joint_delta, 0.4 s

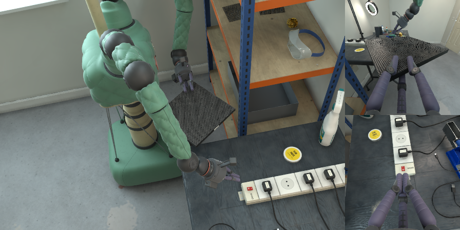R joints 70 36 16 76 73 36 20, 407 -726 141, 71 -7 -70, 27 -89 36, 2. L joints -14 62 47 86 111 76 13, 304 -249 147, 3 -100 1, -87 -3 49, 24. Torso joints 285. Camera 228 -1363 1474, -1 60 -80, 98 -15 -12

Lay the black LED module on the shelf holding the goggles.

R500501493506501500499498 L663370488646327470486476 T498
